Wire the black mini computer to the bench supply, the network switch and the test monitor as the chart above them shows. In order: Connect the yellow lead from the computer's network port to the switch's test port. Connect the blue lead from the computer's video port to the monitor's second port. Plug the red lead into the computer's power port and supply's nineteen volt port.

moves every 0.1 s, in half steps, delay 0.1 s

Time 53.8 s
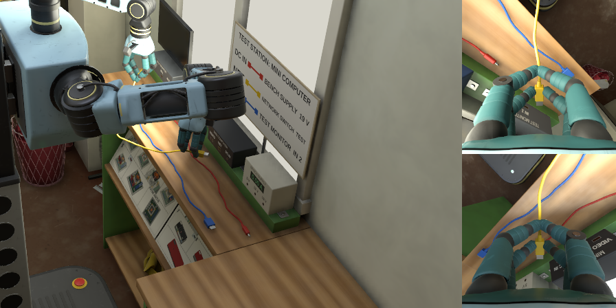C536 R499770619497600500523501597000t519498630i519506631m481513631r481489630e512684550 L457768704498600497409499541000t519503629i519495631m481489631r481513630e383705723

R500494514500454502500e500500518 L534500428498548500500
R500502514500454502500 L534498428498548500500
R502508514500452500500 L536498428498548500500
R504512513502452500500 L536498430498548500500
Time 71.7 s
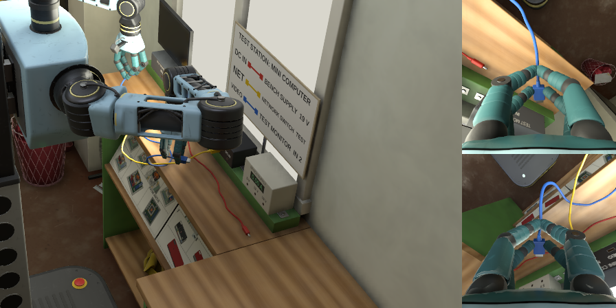C536 R488766608497600499516501599000t519497631i519506632m481514631r481486631e512692536 L449769709498600499413499549000t519502631i519493631m481485631r481514630e374704721

R505506579502452502500 L530500486500550500500
R520506579502452502500e502504575 L530502486500550500500
R528508576504452503500e499508568 L530506488500548500500
R534512575504454503500e495508568 L530512490498548500500
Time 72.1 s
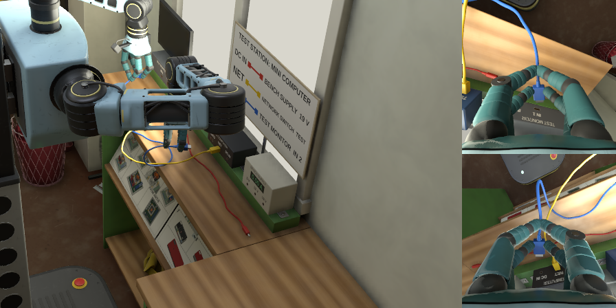C536 R489767621495600498488502599000t519497631i519506632m481514631r481486631e514693550 L454769707498600499430499572000t519502631i519493631m481485631r481514630e380705722

R537520572504454501500e494518562 L529516496500548500500e534510503
R540530564502454500500e492522561 L528522500500548500500
R537536551502464500500 L528524502500540500500
R531540537502474498500 L526528502500530500500
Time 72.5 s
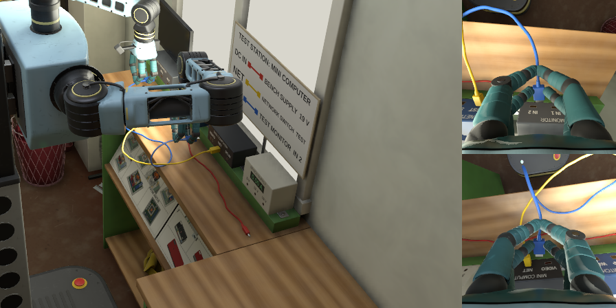C536 R494771633494600497462500593000t519497631i519506632m481514631r481486631e513695561 L459772707497600499452499588000t519502631i519493631m481485631r481514630e386707723

R521528521502486498500 L518520500
hold
hold
hold
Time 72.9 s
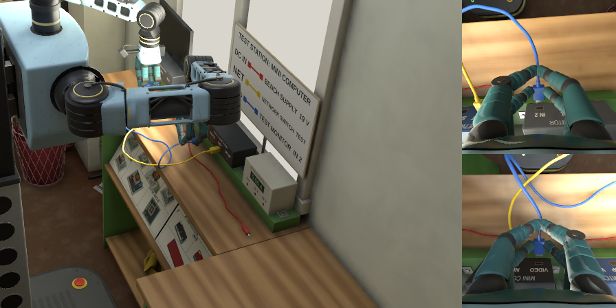C536 R498775637495600497455500589000t519497631i519506632m481514631r481486631e512698566 L462776707497600499461500592000t519502631i519493631m481485631r481514630e390709723

hold
hold
hold
R501500496
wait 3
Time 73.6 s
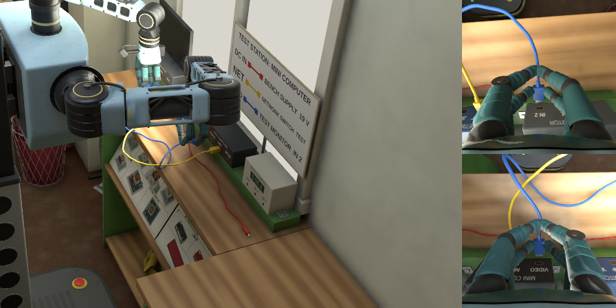C536 R498776637495600497455500589000t519497631i519506632m481514631r481486631e512698566 L462776707497600499461500592000t519502631i519493631m481485631r481514630e390709723

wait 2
R508500501 L508500501500500502500
R517500506 L518500504497500504500
R523500509 L523500507
R523500509 L523500507
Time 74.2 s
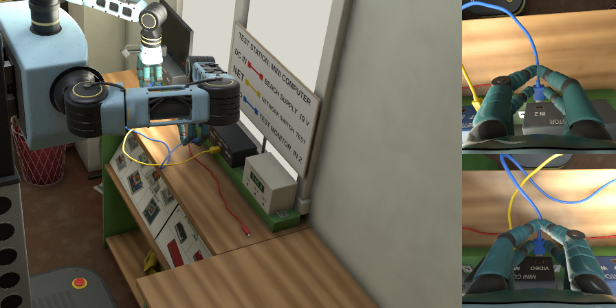C536 R500776638495600497455500589000t519497631i519506632m481514631r481486631e512699566 L464776708496600498461500592000t519501631i519493631m481485631r481514630e391709723

R517502506 L517502506
R510504503 L512502504
R508506503 L508504503
R506506503 L506504501
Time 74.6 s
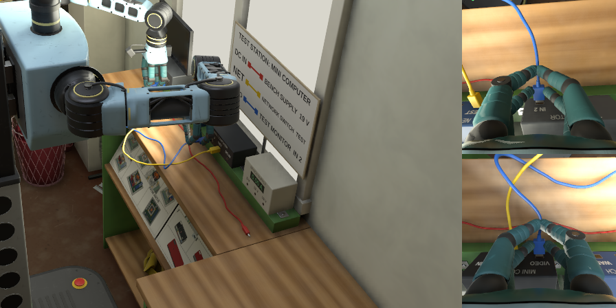C536 R503776639495600497455500589000t519497631i519506632m481514631r481486631e512699567 L467776709495600498461500592000t519501631i519493631m481485631r481514630e394710722

R510502503 L510502503
R512500504 L512500504e514498498
Le510494499
hold
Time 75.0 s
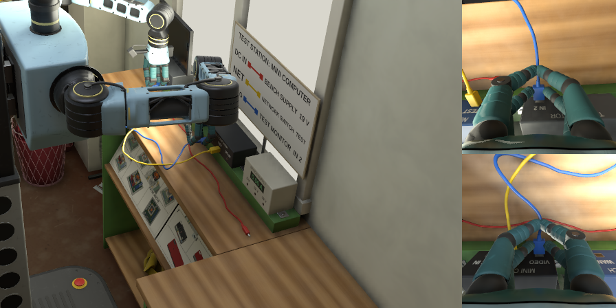C536 R504777640495600497455500589000t519497631i519506632m481514631r481486631e511700568 L468777710495600498461500592000t519501631i519493631m481485631r481514630e396710722

R506500501
hold
hold
R510500503 L510500503
R516500504 L515500506
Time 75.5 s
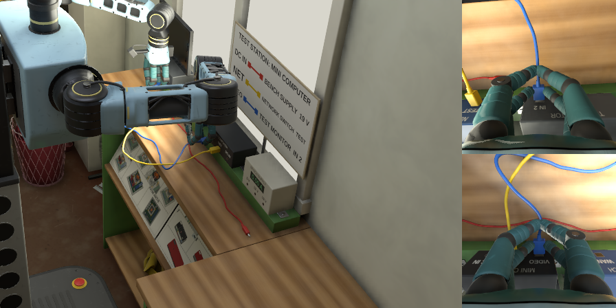C536 R504777640495600497455500589000t519497631i519506632m481514631r481486631e511700568 L468777710495600498461500592000t519501631i519493631m481485631r481514630e397710722

R519502507 L519502507
R521502507 L521502509
R521504507
R519504507
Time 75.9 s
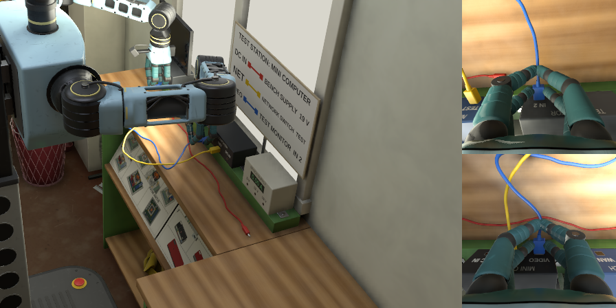C536 R505777641495600497455500589000t519497631i519506632m481514631r481486631e511700569 L470777711495600498461500592000t519501631i519493631m481485631r481514630e398710722

hold
hold
R504500499 L502500500
R495498495 L495498495
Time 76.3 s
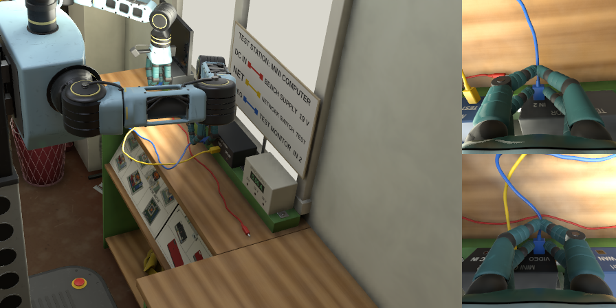C536 R505777641495600497455500589000t519497631i519506632m481514631r481486631e511701569 L470777711495600498461500592000t519501631i519493631m481485631r481514630e399710722

R495498493 L495498495
L495498495
hold
R497498496
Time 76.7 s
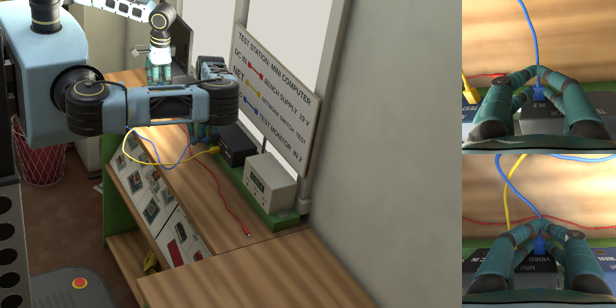C536 R505777641495600498455500589000t519497631i519506632m481514631r481486631e511700568 L470777711496600498461500592000t519501631i519493631m481485631r481514630e397710722

hold
hold
R499498496t499533472i500454453m500454460r500546459 L500498498t500467472i500545454m500546459r500455461
R502498498t499515488i500473479m500470482r500530481 L502498498t500486488i500528479m500530481r500471482
Rt499489499i500504497m500497498r500503498 Lt500512499i500497497m500503498r500498498
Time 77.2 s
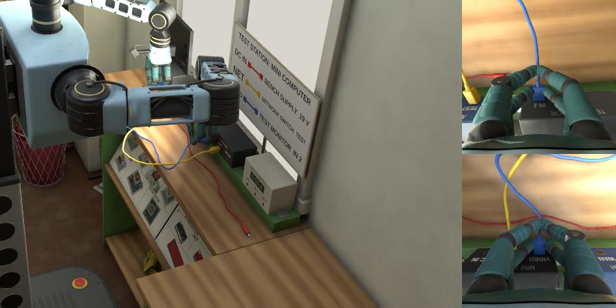C536 R505777641495600498455500589000t519497631i519506632m481515631r481486631e511700568 L470777711496600498461500592000t519502631i519493631m481485631r481514630e397710722

Rt500480500i500517499m500508500r500491500 Lt500521500i500484500m500492500r500509501
Rt500478501i500520500m500509500r500490500 Lt500522501i500480501m500491500r500510501
Rt500486501i500516501m500509500r500490500 Lt500513501i500485502m500491500r500509501
Rt500496500i500507501m500505500r500496500 Lm500496501r500504501
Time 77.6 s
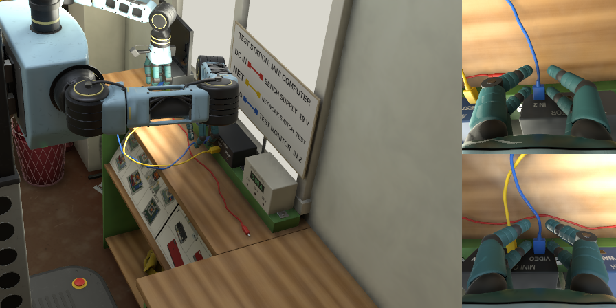C536 R506777641495600498455500589026t519478631i519520630m481521631r481478631e511700568 L470777711496600498461500592026t519522631i519480631m481479631r481522631e397710722

Rm500501500 Lt500499500i500499500
Ri500499500r500501500 Lm500501500r500499500
Ri500499500 Lm500501500
Rm500499500r500501500
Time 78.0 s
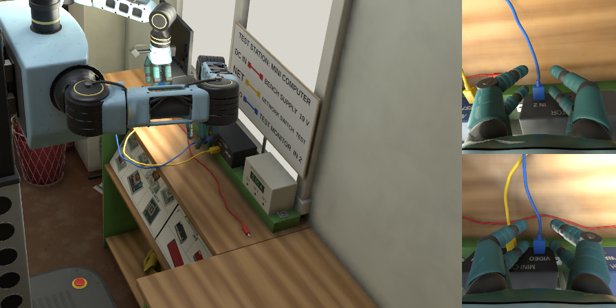C536 R506777641495600497455500589031t519476631i519523631m481524631r481476631e511700568 L470777711496600498461500592030t519523631i519477631m481476631r481524631e397710722

R497492496t500504500i500496500m500496500r500504500 L497492496t500509500i500491500m500492500r500508500
R485472488r500504500 L485472490t500521500i500479500m500480500r500520500
R477454477500504500500t500504500i500496500m500496500r500504500 L475454478500496500500t500531500i500468500m500468500r500531500
R471452458500518500500t500505499i500492498m500492498r500508498 L473452464502484500500t500526500i500473500m500473500r500527500
R474462442500530500500t500500501i500499500m500500501r500501500 L474462450502470500500m500482499
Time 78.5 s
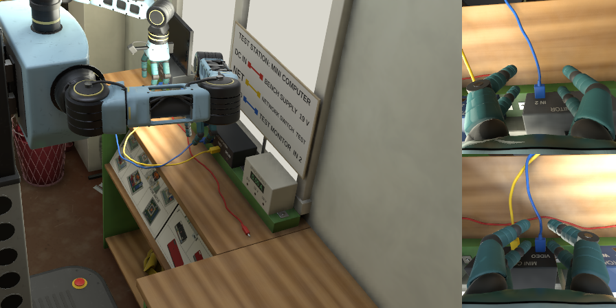C536 R503772639495600498456500590023t519481631i519520631m481520631r481480631e512698567 L468772709496600498460500592076t519547632i519455632m481455632r481544632e395709723

R483478429500540500500t500506498i500491497m500491497r500510497e509474435 L480476439504458501500
R496490423500546500500t500499501i500502501m500501501r500498501e508482428 L485488435504454501500e508498499
R508496422500548500500r500498501 L491494434502452502500
R517498422500548500500 L497498433502452502500
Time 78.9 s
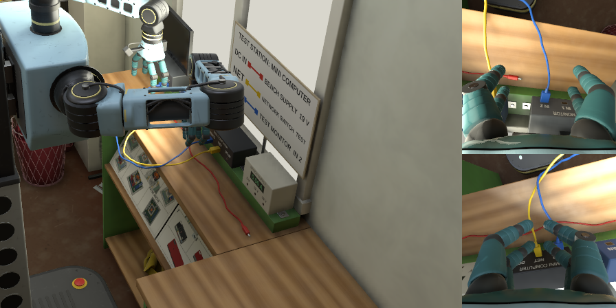C536 R501769628496600499477500597015t519483630i519515630m481515630r481485630e513694556 L464769700496600500440498580097t519557631i519444631m481444631r481556632e394708723

R526500425500548500500 L503500432502452502500
R532500428498548500500 L509500433502452500500
R538500428498548500500m500501500 L517498434502452500500
R538500428498548500500 L523498436502452500500
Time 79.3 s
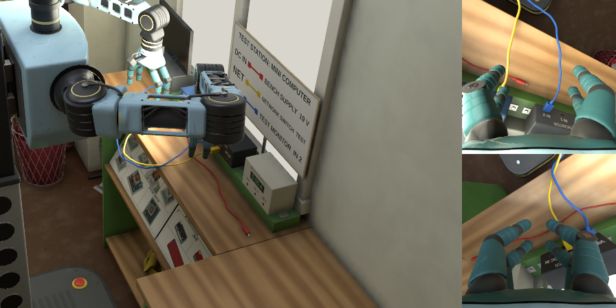C536 R506769616496600501504499600021t519481631i519518631m481518631r481482631e513694543 L465769689495600500420496560097t519557631i519444631m481443631r481556631e398709722

R540500429498548498500e485494429 L528500439502452502500
R540500431498548498500 L532500442502452502500
R542500431498548498500 L534500442502452502500
R542500431498548500500 L536498442502452502500
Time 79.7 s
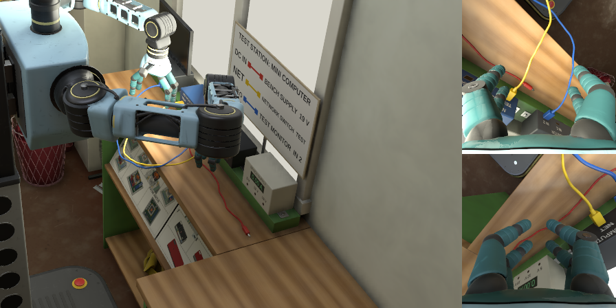C536 R512769604497600501531500595021t519481631i519518631m481518631r481482631e511693531 L470769679494600500407495536097t519557631i519444631m481443631r481556631e407711720

R542498431498548498500 L536498444502452502500
R542498429498548498500 L536498446502454500500
R542500429498548498500 L536500446502454500500e556506473
R542500429498548498500 L536500446502452500500
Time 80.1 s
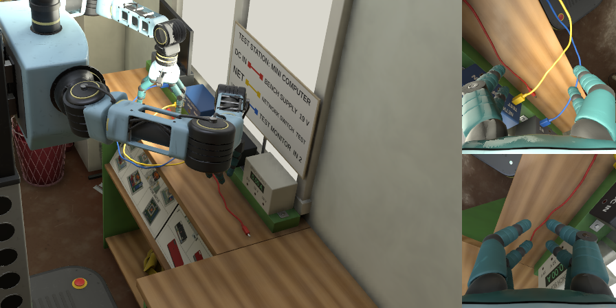C536 R520769593498600502556500583021t519481631i519518631m481518631r481482631e507694520 L476769670493600499401493510097t519557631i519444631m481443631r481556631e418714716

R544502431498548498500 L536500446500452502500
R546504431498548500500 L535502448500452502500
R546510431498548500500 L535504450500452502500
R545516435498546500500e480504471 L535506452500454502500
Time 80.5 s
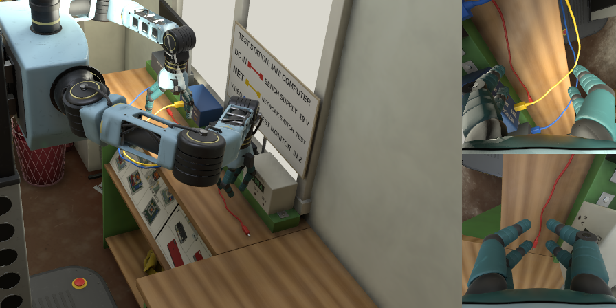C536 R527769581499600501577500564021t519481631i519518631m481518631r481482631e502696512 L483769661491600498402491482097t519557631i519444631m481443631r481556631e427715711

R540522443498542498500 L532508454500454502500
R532522456498534498500 L530510460500460500500
R518516474498522498500 L518508474500474500500
R508508489
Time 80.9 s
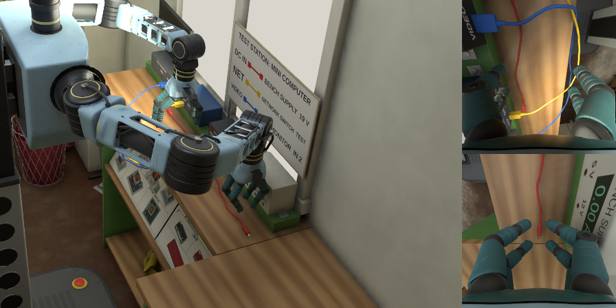C536 R534773572499600501589500545021t519481631i519518631m481518631r481482631e499697507 L488770653490599496410490458097t519557631i519444631m481443631r481556631e434717705

L500500498
R498498500
hold
hold
hold
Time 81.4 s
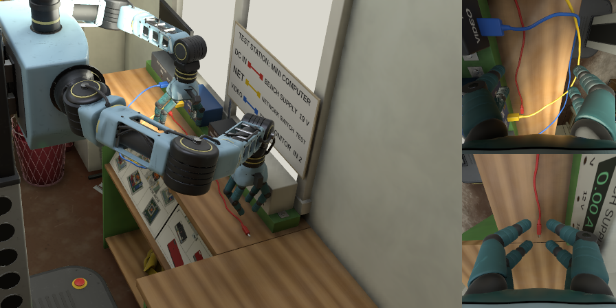C536 R535774571500600501591500542021t519481631i519518631m481518631r481482631e499697507 L489771652491599495411490455097t519557631i519444631m481443631r481556631e435717704

hold
R496498503
L496500503
R496498503
hold
L498498500
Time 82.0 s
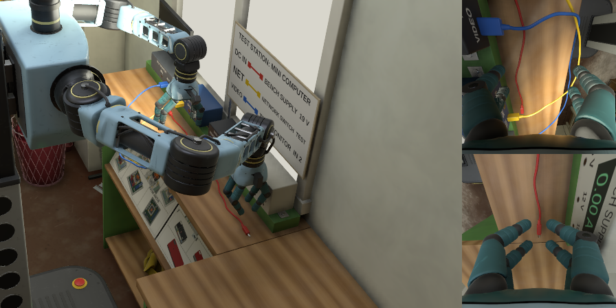C536 R535773572500600501591500542021t519481631i519518631m481518631r481482631e499697507 L489771653491599495411490455097t519557631i519444631m481443631r481556631e435717704

L498498500
hold
R498510502
R498528502500502500500
R498544502
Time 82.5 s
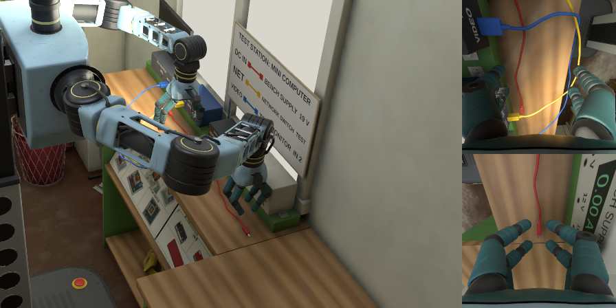C536 R535774572500600501591500542021t519481631i519518631m481518631r481482631e499697507 L489771653491599495411490455097t519557631i519444631m481443631r481556631e435717704

R498554500
R498554502500502500500
R498550500
R498540500
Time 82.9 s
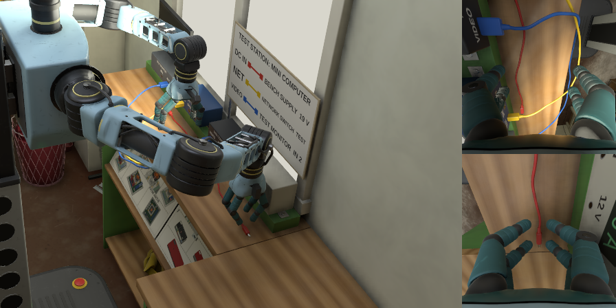C536 R535783572499600500591501541021t519481631i519518631m481518631r481482631e501699509 L489771653491599495411490455097t519557631i519444631m481443631r481556631e435717704

R498532500
R498520500
hold
hold
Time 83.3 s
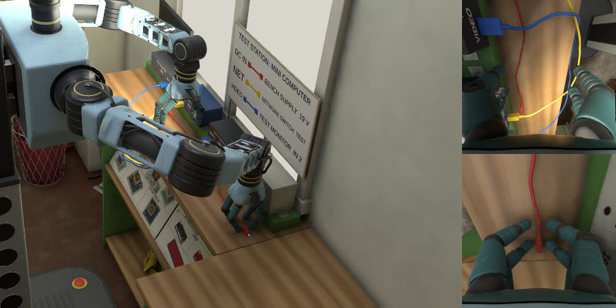C536 R535788572499600500591500541021t519481631i519518631m481518631r481482631e502701510 L489771653491599495411490455097t519557631i519444631m481443631r481556631e435717704

hold
Rt500505500i500496500m500496500r500504500
R498502502
Rt500505500i500495500m500496500r500504500
Rt500506500i500495500m500496500r500505500
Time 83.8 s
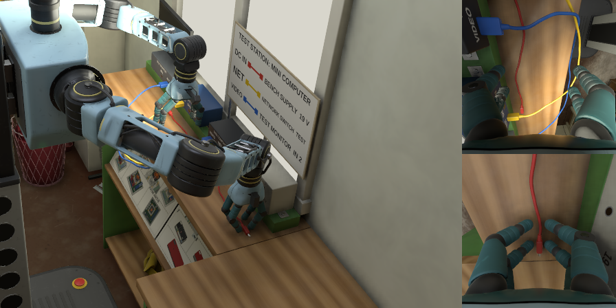C536 R535788572499600501591500541015t519485631i519515631m481516631r481484631e502701510 L489771653491599495411490455097t519557631i519444631m481443631r481556631e435717704

Ri500496500m500496500
Rt500506500i500496500m500496500r500504500
Rt500506500i500495500m500496500r500505500
Rt500506500m500501500r500499500
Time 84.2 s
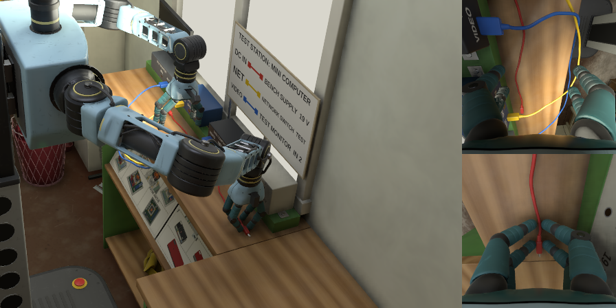C536 R535788572499600501591500541004t519490631i519511631m481513631r481487631e502701511 L489771653491599495411490455097t519557631i519444631m481443631r481556631e435717704

Rt500505500i500495500m500501500r500499500
Rt500506500i500495500
Rt500507500i500494500
Rt500506499i500493499r500501500
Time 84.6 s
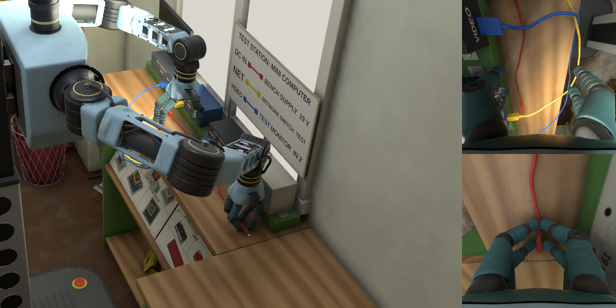C536 R534788572499600501591500541000t518494632i519509632m481514631r481487631e502701511 L489771653491599495411490455097t519557631i519444631m481443631r481556631e435717704

Ri500491499
Rt500515492i500480490m500484493r500516493
Rt500529480i500461470m500464476r500536476
Rt500540466i500451447m500452456r500547455
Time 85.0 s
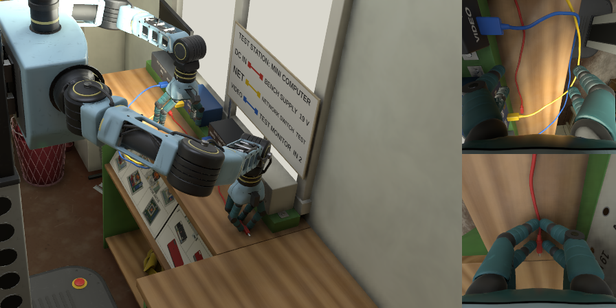C536 R535788572499600501591500541000t519494633i519508633m481512630r481489631e502701510 L489771653491599495411490455097t519557631i519444631m481443631r481556631e435717704

Rt500540464i500450443m500453453r500547452
Rt500538467i500452445
hold
hold
R502482488
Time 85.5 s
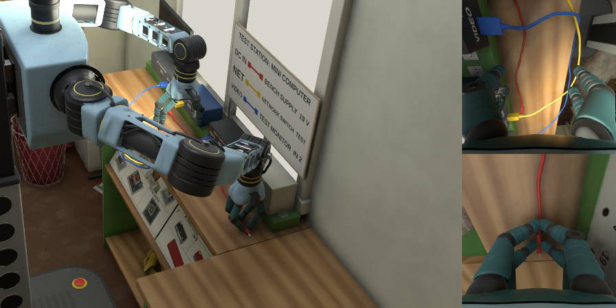C536 R535788572500600501591500541000t519497631i519506632m481510630r481490630e502701510 L489771653491599495411490455097t519557631i519444631m481443631r481556631e435717704

R505466475
R517464452
R524476429
R532490413
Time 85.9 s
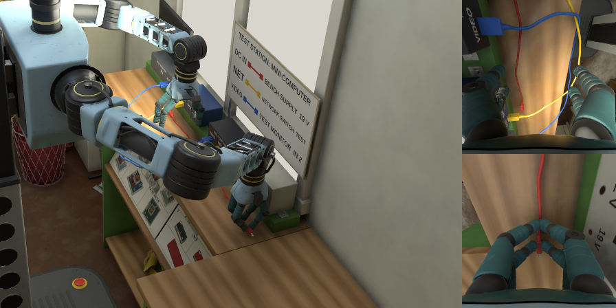C536 R537784567500600501591500541000t519497631i519506632m481510630r481490630e499700507 L489771653491599495411490455097t519557631i519444631m481443631r481556631e435717704

R535496406
R537498406
R535498408
R529498419
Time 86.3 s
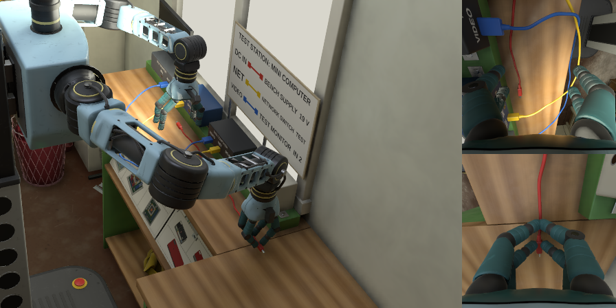C536 R543784552499600501591500541000t519497631i519506632m481510630r481490630e494701501 L489771653491599495411490455097t519557631i519444631m481443631r481556631e435717704

R523498434
R514498457
hold
hold
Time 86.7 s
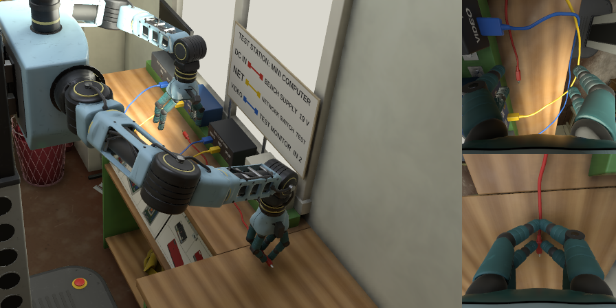C536 R547784541499600501591500541000t519497631i519506632m481510630r481490630e490701498 L489771653491599495411490455097t519557631i519444631m481443631r481556631e435717704

hold
hold
L498518502500502500500
L500536502500504500500
L499554504500506500500
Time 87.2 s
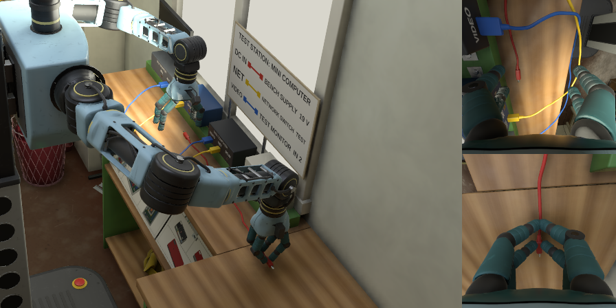C536 R547784541499600501591500541000t519497631i519506632m481510630r481490630e490701497 L489772653491599496411490456097t519557631i519444631m481443631r481556631e435717704

L499560504500508498500
L499560504
L498552502500504498500
L498542502
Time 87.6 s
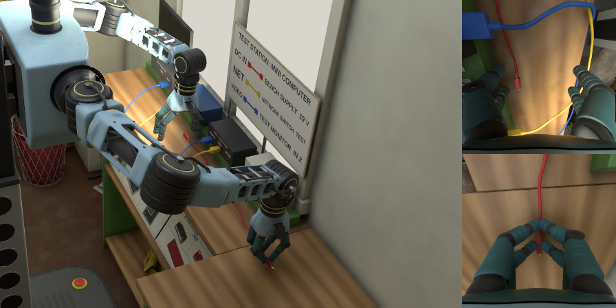C536 R547784541499600501591500541000t519497631i519506632m481510630r481490630e490701497 L490782653491599496409490459097t519557631i519444631m481443631r481556631e434721703

L498532502
L498520502
hold
hold
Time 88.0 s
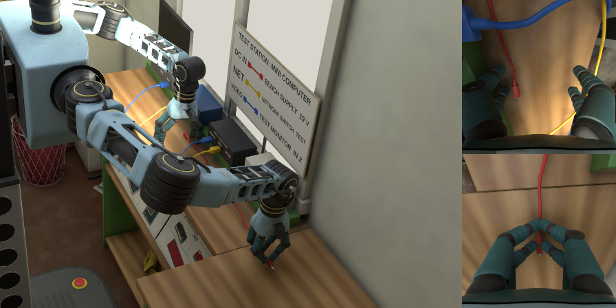C536 R547784541499600501591500541000t519497631i519506632m481510630r481490630e490701497 L489787653491599496409490459097t519557631i519444631m481443631r481556631e434724702

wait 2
Lt500488500i500512500m500512500r500489500
hold
Lt500489500i500511500m500512500r500489500
Lt500489500i500511500m500512500r500490500
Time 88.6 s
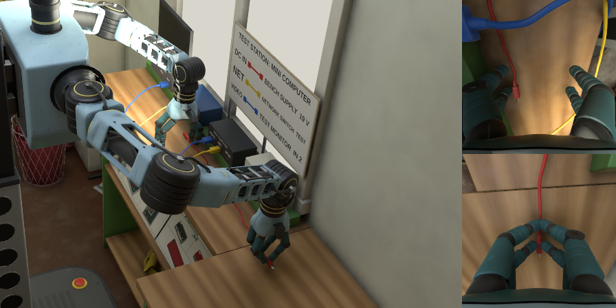C536 R547784541499600501591500541000t519497631i519506632m481510630r481490630e490701497 L489787653491600496409490459079t519547631i519452631m481452631r481548632e434724702

Lt500488500i500511500m500512500r500489500
Lt500488500i500511500m500512500r500489500
Lt500488500i500512500m500512500r500489500
Lt500488500i500512500m500512500r500489500
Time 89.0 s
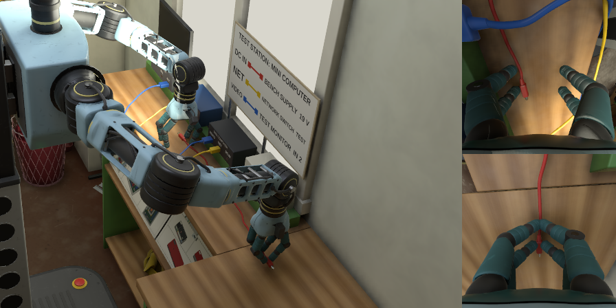C536 R547784541499600501591500541000t519497631i519506632m481510630r481490630e490701497 L489787654491600496409490459057t519535631i519462631m481463631r481538632e434724702

Lt500488500i500512500m500512500r500488500
Lt500494500i500513500m500512500r500487500
Lt500494500i500506500m500505500r500494500
Li500506500m500505500r500493500
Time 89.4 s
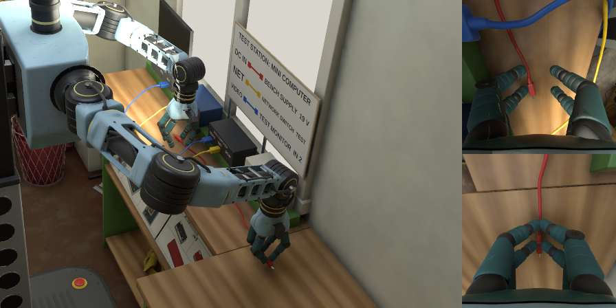C536 R547784541499600501591500541000t519497631i519506632m481510630r481490630e490701497 L489787653491600496409490459030t519522631i519476632m481476631r481525632e434724702

Lt500491498i500511497m500510497r500489497
Lt500498499i500502499m500502499r500497499
L498500500t500501500m500501500r500499500
Lt500503501i500497501
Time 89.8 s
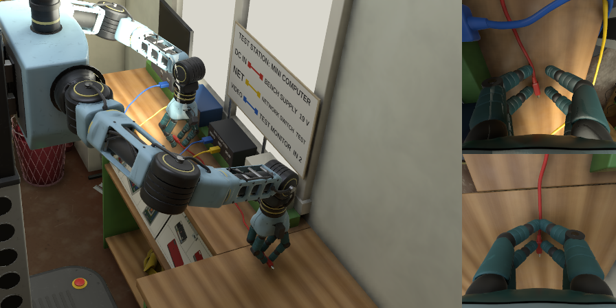C536 R547784541499600501591500541000t519497631i519506632m481510630r481490630e490701497 L489787653491600496409490459015t519515630i519485630m481484630r481516630e434724702

hold
L500500502
hold
L502502502
hold
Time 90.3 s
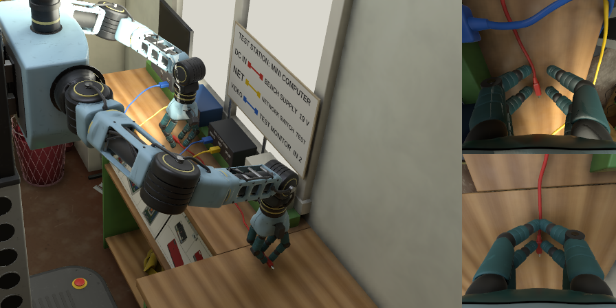C536 R547784541499600501591500541000t519497631i519506632m481510630r481490630e490701497 L490788654491600496409490459021t519519631i519481631m481482631r481518631e434724702

L502502502
L502500502
L502500502
L502500502
